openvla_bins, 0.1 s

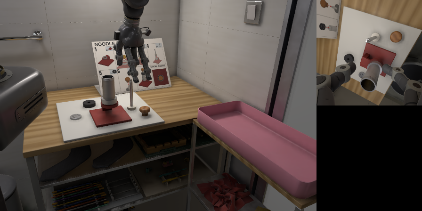R -137 -164 1030, -21 79 58, 60 57 -56, 58, tips 0 -42 176, 30 125 157, 0 39 178, -30 125 157. Base. Camera 497, 2 -92 -40

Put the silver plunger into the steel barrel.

131 129 131 141 101 112 98 128 128 128 128 128 128 128 128 128 128 128 128 128 128 128
